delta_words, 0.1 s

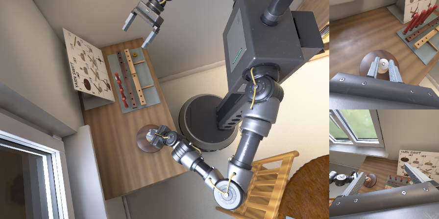R -106 624 566, -60 57 -56, -69 0 73, 110. L -55 1023 263, -61 72 33, 47 0 88, 27. Base. Camera 1142, 2 93 37, 100 -2 0

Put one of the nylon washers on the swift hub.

R right 0 L down 22 tipaway 0 close 27 B500500500
